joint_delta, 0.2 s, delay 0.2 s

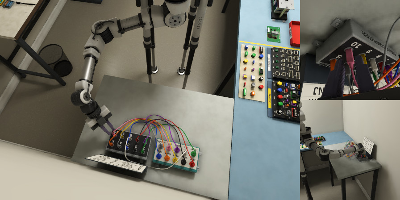R joints 84 81 -89 84 -71 65 128, 764 -290 80, 42 43 -80, -71 70 1, 19. Torso joints 662. Base. Camera 967 -36 952, -39 -7 -92, -6 100 -5

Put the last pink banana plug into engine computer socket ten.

R562544539551545547511513
